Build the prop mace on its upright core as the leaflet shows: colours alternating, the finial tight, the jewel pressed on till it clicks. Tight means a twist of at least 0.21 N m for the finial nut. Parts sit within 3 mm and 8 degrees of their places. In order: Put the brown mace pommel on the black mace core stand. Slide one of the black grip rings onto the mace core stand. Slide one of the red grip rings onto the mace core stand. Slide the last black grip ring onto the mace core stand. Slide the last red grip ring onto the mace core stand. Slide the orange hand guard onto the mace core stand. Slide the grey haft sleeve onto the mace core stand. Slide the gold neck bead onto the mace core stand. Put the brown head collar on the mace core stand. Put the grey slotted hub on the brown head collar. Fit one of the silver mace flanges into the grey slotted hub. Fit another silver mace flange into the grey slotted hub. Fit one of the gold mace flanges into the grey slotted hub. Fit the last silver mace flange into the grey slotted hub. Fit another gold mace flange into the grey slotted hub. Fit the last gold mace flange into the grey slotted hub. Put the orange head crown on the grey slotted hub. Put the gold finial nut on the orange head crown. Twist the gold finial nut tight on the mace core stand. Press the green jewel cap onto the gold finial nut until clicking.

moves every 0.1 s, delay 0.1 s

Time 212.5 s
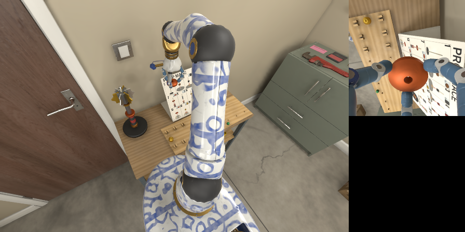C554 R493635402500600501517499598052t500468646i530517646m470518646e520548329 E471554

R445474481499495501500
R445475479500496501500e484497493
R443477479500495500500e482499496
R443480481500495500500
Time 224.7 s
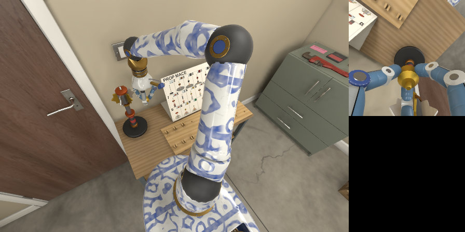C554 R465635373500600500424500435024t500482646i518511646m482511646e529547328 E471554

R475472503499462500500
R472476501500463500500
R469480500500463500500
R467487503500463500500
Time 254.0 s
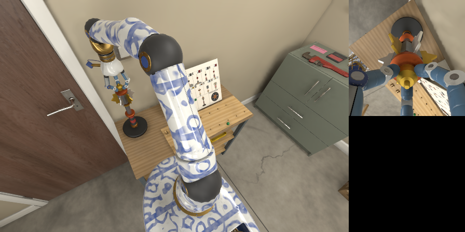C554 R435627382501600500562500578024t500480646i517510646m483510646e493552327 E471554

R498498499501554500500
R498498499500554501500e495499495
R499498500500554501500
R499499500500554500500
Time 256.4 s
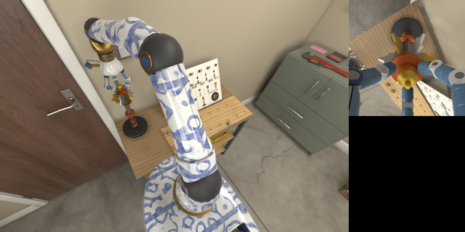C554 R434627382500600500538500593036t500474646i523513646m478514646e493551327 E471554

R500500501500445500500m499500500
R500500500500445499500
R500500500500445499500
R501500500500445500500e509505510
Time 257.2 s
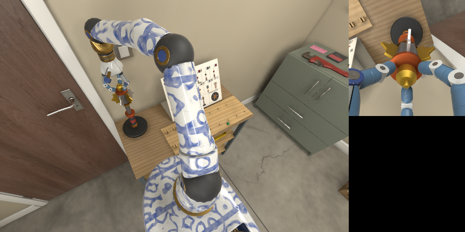C554 R434627382500600501405500530038t500473647i523514647m477513646e500555334 E471554

R500500500500444499500e507508511
R500500500500444499500
R500500500500445500500
R500500500500445500500
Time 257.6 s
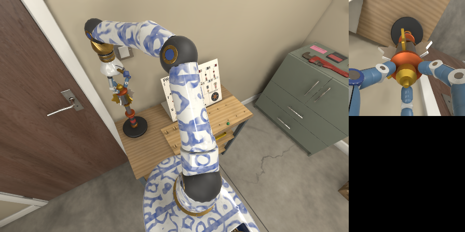C554 R434627382500600500413500450038t500473647i523514647m477513646e503558338 E471554

R501500500500444500500
R500500500500444500500e506511510
R500500500500445500500
R500500500500448500500
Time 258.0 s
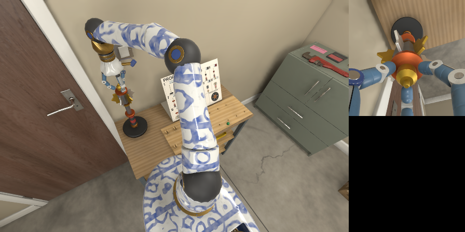C554 R434627382500600500478500402038t500473647i523514647m477513646e505561342 E471554

R500499500500467500500
R500500499500488500500
hold
hold
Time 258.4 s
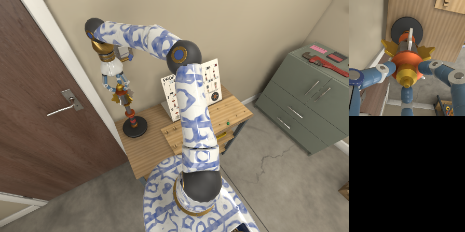C554 R434627382500600500518500402038t500473647i523514647m477513646e506564344 E471554

R500499500500502500500t500504500i497498500m502499500
R500499500500505500500t500506500i495497500m504498500
R500500500500517500500t500506500
R500500500500530500500t500506500i495497500m504498500
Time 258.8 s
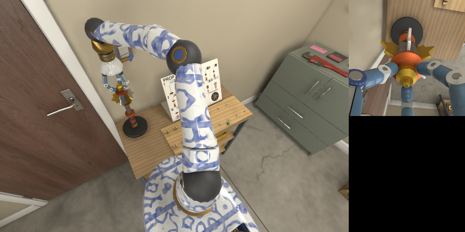C554 R434627382500600500512500401031t500477647i520512647m479512646e506563344 E471554

R500499499500537500500t500501499i495497500m504497500
R500499499500539500500t500500499i499500499e497495496
R500500499500540500500t500503499i497499499m500499500
R500500500500541500500t500516494i484492492m514492493
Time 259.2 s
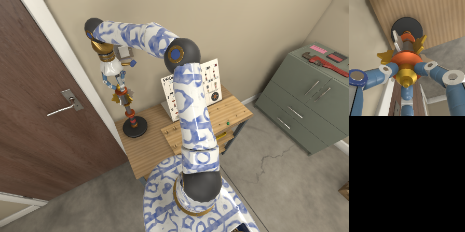C554 R434627382500600500458500409027t500477647i519510647m482511647e505561341 E471554

R500499500500540500500t500527486i471484481m527483481
R500499500500540500500t500534479i463479470m535478470
R500499500500540500500t500532480
R500499499500540500500
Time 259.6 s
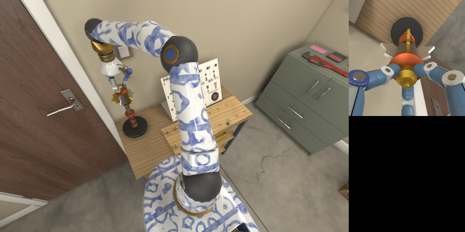C554 R434627382500600500414501449023t500481646i516509646m484511646e503558338 E471554

R500499499500540500500e497496496
R500499500500540500500m534477471
R500499500500540501500
R500499500500540501500
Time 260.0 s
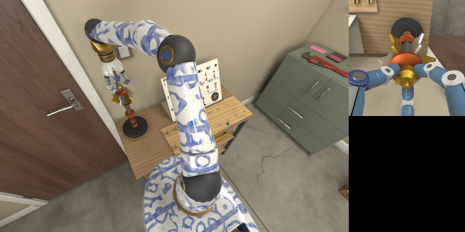C554 R435627382501600500400501507023t500481646i516509646m484511646e501557336 E471554

R500499499500540500500
R499499499500540500500
R500498499500540500500
R500498500500539500500
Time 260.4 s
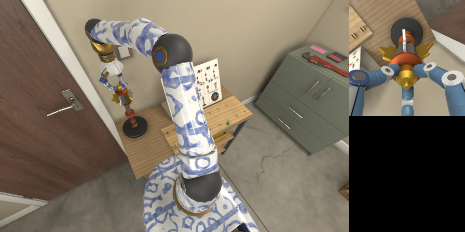C554 R434627382500600500421500562022t500481646i516509646m483511646e499554333 E471554

R500499499500540500500
R500498499501540500500e497497495
R500498499501540500500
R500499499500541500500t500531481i465479471m533476471
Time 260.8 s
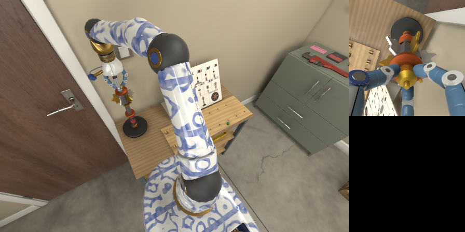C554 R435627382500600500469500595023t500481646i516509646m484511646e497553331 E471554

R500498499500540500500
R500498499500540500500
R500499499500540500500
R500498499500540500500
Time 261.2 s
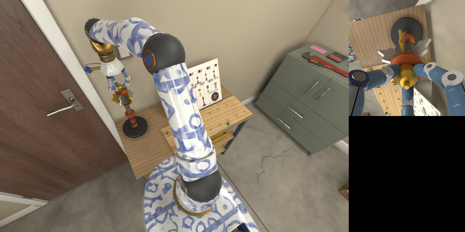C554 R435627382500600500529500596023t500481646i516509646m484511646e494552328 E471554

R500498499500540500500
R499498498501540500500
R499498498501540500500
R499498498500540500500m533475470e497499497
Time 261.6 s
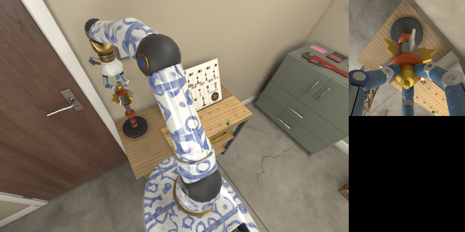C554 R435627382500600500578499563023t500481646i516509646m484512646e492551326 E471554

R499499499500540500500
R499499499500541500500
R499498498500541500500
R499498498500540500500
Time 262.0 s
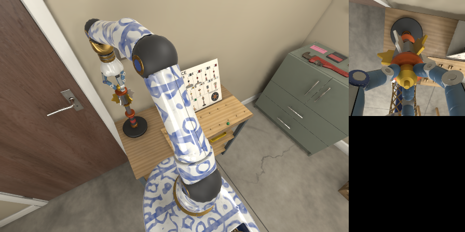C554 R435627382500600500600499508023t500481646i517509646m484512646e490551324 E471554

R499498498500540500500m532473470
R499498499500537500500
R499498499500524500500
Ri463482471m531473470
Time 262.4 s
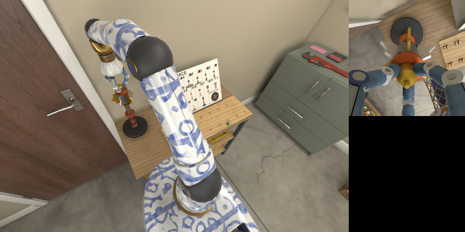C554 R435627382500600500589500455023t500481646i518508646m485512646e487550322 E471554

hold
hold
Rt500517492i479490488m518486488
R499498499500499500500t500499500i500499500m501500500
Ri501500500m499500500
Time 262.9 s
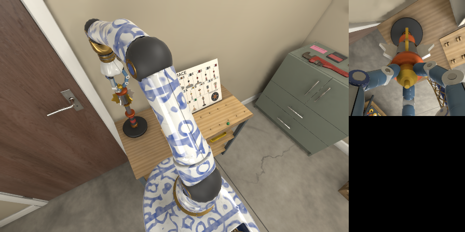C554 R435627382501600500588500452023t500481646i518509647m485512646e487550322 E471554

R499499499500500500500t500498500m498500500
Rt500499499i500500499
R500500500500496500500t500498499i500500499m498500499
R500500500500478500500t500495500i503503499m495501500
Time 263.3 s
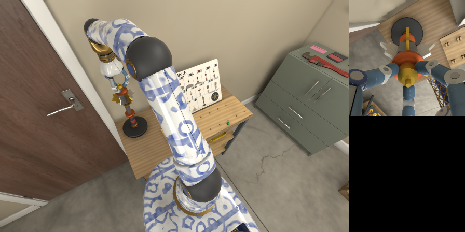C554 R434627382501600501588500453029t500478646i521510647m483513646e487550322 E471554

R500500500500460500500i503504499m494501500
R501500500500451500500m496500501
R501500500499449500500i501502500m498500501e510502508
R500500500500449500500
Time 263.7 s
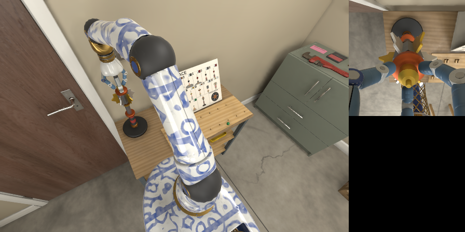C554 R434627382500600501600500510038t500474646i524514646m478514646e489550323 E471554

R500500501500449500500m499500500
R500500500500449500500
R500500500500448500500i499499500
R501499500500448500500
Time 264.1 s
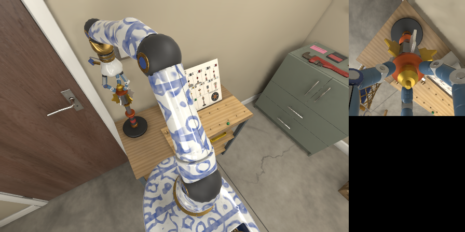C554 R434627382500600501565500576038t500473647i524514646m477514647e492551326 E471554

R501499500500448500500e508504509
R500500500500449500500
R500500500500449499500
R500500500500449499500
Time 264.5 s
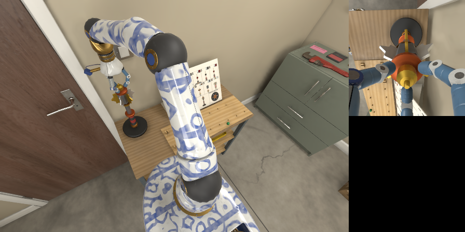C554 R434627382500600501493499600038t500473647i523513646m477514647e495552329 E471554

R500500500499452500500
R501500500499470500500
R501500500500489500500
hold
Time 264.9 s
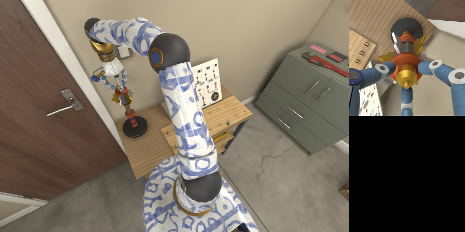C554 R434627382500600500441500581038t500473647i523513646m477514647e497553331 E471554

hold
R500500501500502500500t500505500i496498500m504497500
R500500501
Rt500505500m504498500
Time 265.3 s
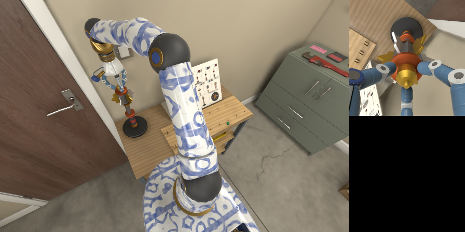C554 R434627382500600500443500582034t500476647i522512646m478513647e497553331 E471554

R501500501500499500500t500505500i496498500m504498500
R500500501500500500500t500500499m504498500
R500500500500501500500t500499500i496498500m504497500
R500500500500500500500t500507497i494496497m507496497
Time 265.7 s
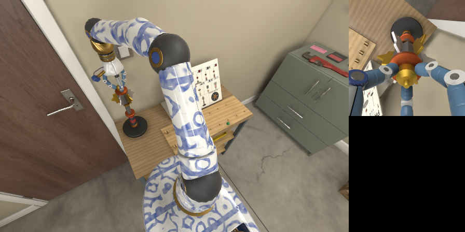C554 R434627383500600500443500582028t500478647i519511647m482511647e497554332 E471554

R500500500500499500500t500519492i481489489m520489488
R500500500500500500500t500525488i473485482m527485481
R500499500500504500500
R500499500500515500500
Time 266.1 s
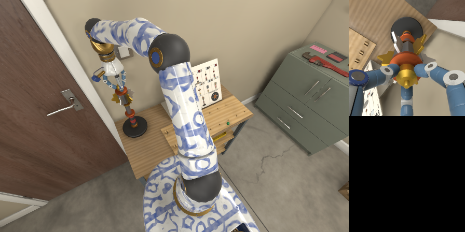C554 R435627383500600500443500582023t500480646i517510646m484510646e497554332 E471554

R500499500500527500500t500525486i471483479m528482479e499498499
R499499500500533500500t500528484i467482476m530480476
R499499500500534500500t500530482i463482472m531476473
R499499500501527500500t500530481i462485471m528475473
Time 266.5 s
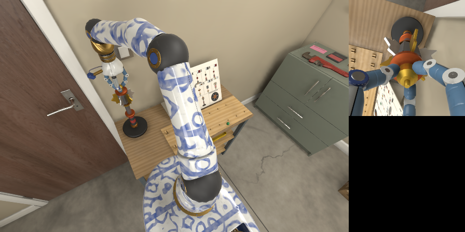C554 R435628383501600500479501598023t500481646i520505646m488514645e496553331 E471554

R498498500501518501500i461487472m527473474
R498498500501514501500i460488472m526472474
R498498500500512500500
R498498500500512500500i460488472m526471474
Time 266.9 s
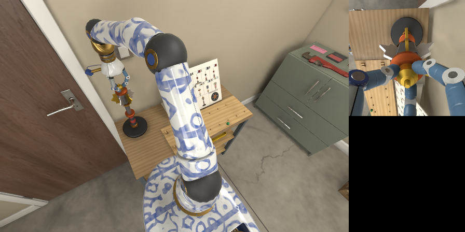C554 R435628383500600500506500600023t500481646i520505646m488514645e495552329 E471554

R498498501501513500500
R498498500501513500500t501530482i460489471m525470473
R499498501500512500500
R499498501500512500500t501530482m525469473
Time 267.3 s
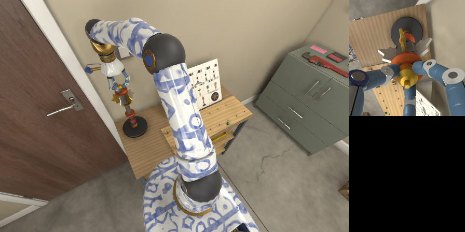C554 R435628382501600500523500597023t500481646i519506645m487513645e494552329 E471554

R499498500501513500500t501530482i460490472
R499498500501513501500
R499498501500513501500t501530482m526468472
R499498501500512500500
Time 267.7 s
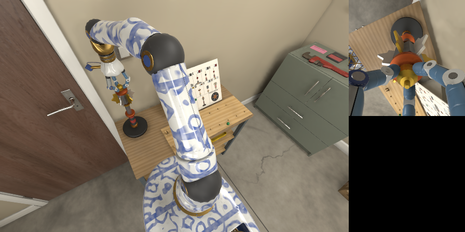C554 R435628382500600500540500591023t500481646i518507645m486513646e494552328 E471554

R499498500500512500500
R499498500500513500500
R500498500501513500500
R500500500500498500500t501530482i461489472m527468471
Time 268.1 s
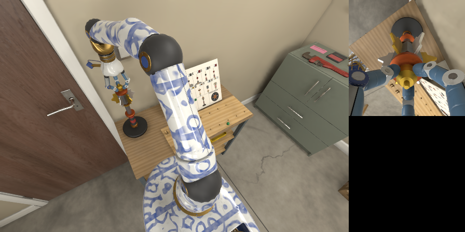C554 R435628382500600500556500583022t500481646i517508645m485512646e493552327 E471554

hold
hold
hold
hold
R501499499500498500500t501525486i469487479m527474476
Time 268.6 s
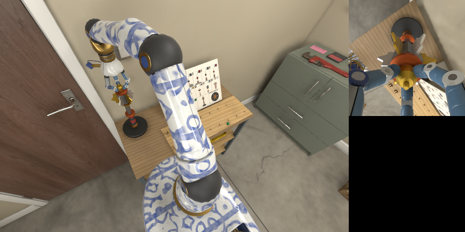C554 R435628383500600500552500586022t500481646i516509645m483510646e493552327 E471554

R501499499500495500500t500510496i487496494m511490494
R501500499500493500500t500499500i500500501m500500501
R501498499500493500500t500499500i501501500m499500500
R501488499t500499500m499500500
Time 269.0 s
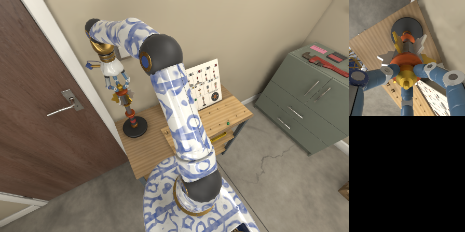C554 R435627383501600500546500589025t500479646i517510646m482511646e493552328 E471554

R502477498500498500500t500499499i501500499m498501499
R507472491t500496499i503502499m496502499
R516476485t500494500i506503500m494503500
R535487489t500494501i506503501
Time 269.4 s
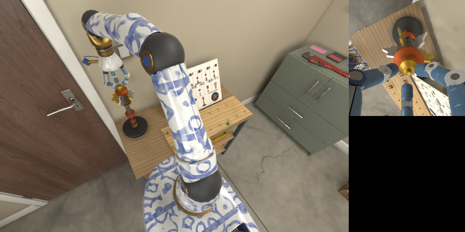C554 R436620381500600500542500591029t500477646i519511646m480512646e494549325 E471554

R553500498500499500500
R563507506500498500500
R564509508499498500500
R563510509499498500500
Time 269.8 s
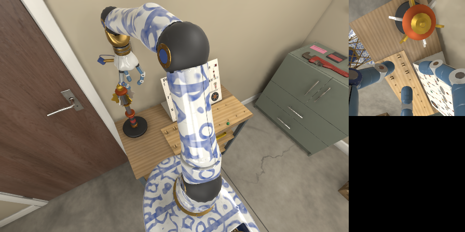C554 R456618380500600501540500591041t500471647i524514646m476514646e506541316 E471554

R563510510500498499500
R564510510500498499500
R563510510500498499500e521498497
R563512510500498499500
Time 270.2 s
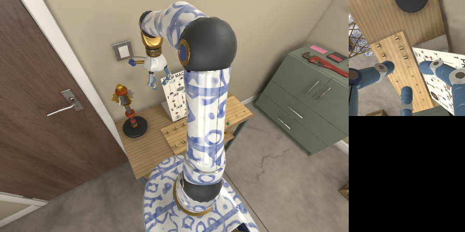C554 R483622384500600500537500593041t500471647i524514647m475514646e515538312 E471554

R563515509500498500500
R561518507500498500500
R560522506500498499500
R559526506500498499500
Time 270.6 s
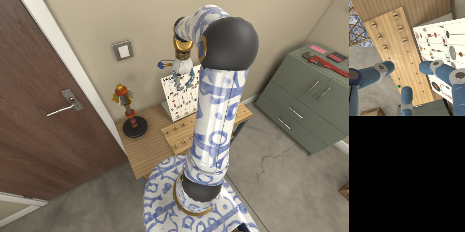C554 R510629388499600500534500594041t500471647i524514647m475514646e523538313 E471554

R557529504500498499500
R555532502500498499500
R554536502501497499500
R551540501
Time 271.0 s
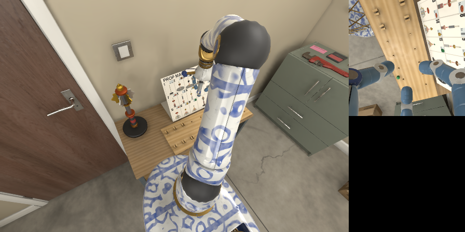C554 R535641390500600499531501595041t500471647i524514647m475514646e532542318 E471554

R548543500500498500500
R545546498500498500500e530521518
R542548497501498499500e530523516
R540551496501498499500
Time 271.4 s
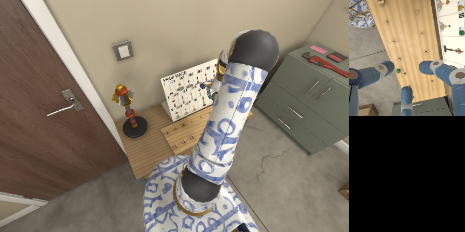C554 R556660390499600499528501596041t500471647i524514647m475514646e543550326 E471554

R537551496501498499500
R537552496501498499500
R537552495501498500500
R534550496501498500500
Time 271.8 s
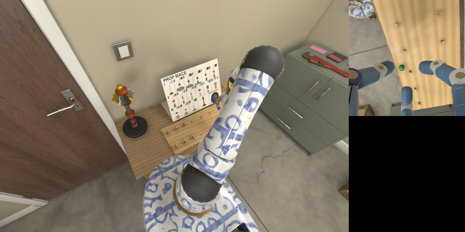C554 R573682389500600499525501597041t500471647i524514647m475514646e555562334 E471554

R532548496501498499500
R525537497
R517524498501499499500
R508512499
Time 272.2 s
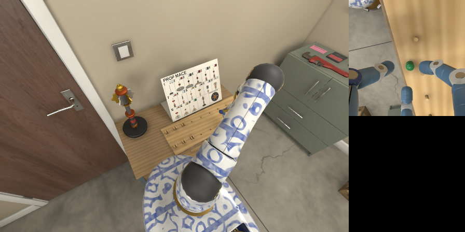C554 R586702387499600500522501597041t500471647i524514647m475514646e565577338 E471554

R502504500
hold
hold
hold
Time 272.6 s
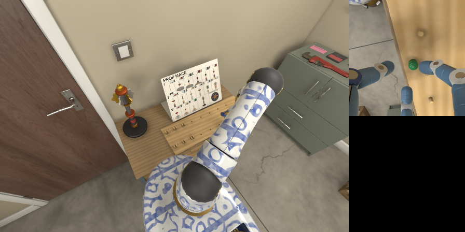C554 R588705387500600500522500598041t500471647i524514647m475514646e567580338 E471554

R498507506500499500500t500503500i498499500m502499500
R497514511t500505500i496498500m504498500
R498519509t500505500
R500518503t500505500i496498500m504498500
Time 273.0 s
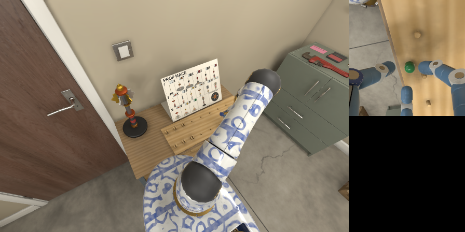C554 R587708389500600500521500598037t500474647i523513647m477513646e567583340 E471554

R500511500t500505500i496497500m504498500
Rt500505500i496497500m504498500
Rt500505500i496498500m504498500
Rt500505500i496498500m504498500
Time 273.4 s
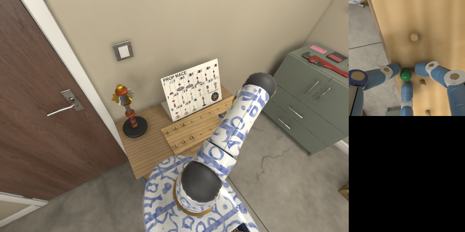C554 R587713390500600500521500598026t500480647i518510647m481511646e567587342 E471554

Rt500505500i496498500m504498500
Rt500505500i496498500m504497500
Rt500505500i495497500m504497500
Rt500501500i499500500m502499500
